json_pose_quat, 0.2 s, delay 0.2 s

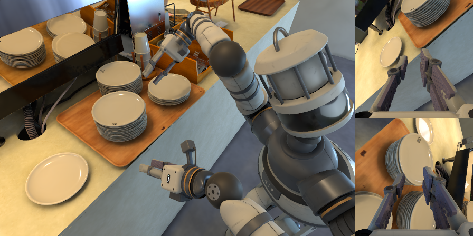R 353 -405 1086, 75 20 -63, 66 -24 71, 34. L 447 -78 1033, 47 -72 -51, -81 -12 -58, 24. Camera 490 261 1555, -23 -67 -71, -95 32 0
{"right": {"position": [0.353, -0.405, 1.086], "rotation": [0.185, 0.685, 0.586, 0.391], "gripper": 0.034}, "left": {"position": [0.447, -0.078, 1.033], "rotation": [0.064, 0.564, -0.661, 0.490], "gripper": 0.024}}

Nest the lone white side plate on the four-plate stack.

{"right": {"position": [0.365, -0.393, 1.087], "rotation": [0.258, 0.576, 0.635, 0.446]}, "left": {"position": [0.519, -0.102, 1.005], "rotation": [-0.070, 0.497, -0.716, 0.486]}}
